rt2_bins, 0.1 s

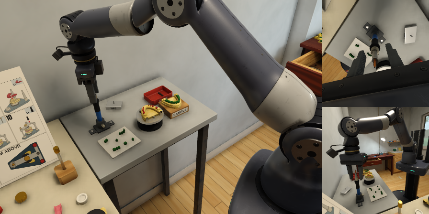R 669 -22 143, 0 0 -100, 58 -82 0, 45. Base. Camera 127 452 599, 42 -68 -60, -87 -49 -5

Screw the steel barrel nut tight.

0 128 128 136 128 128 128 150 128 128 128
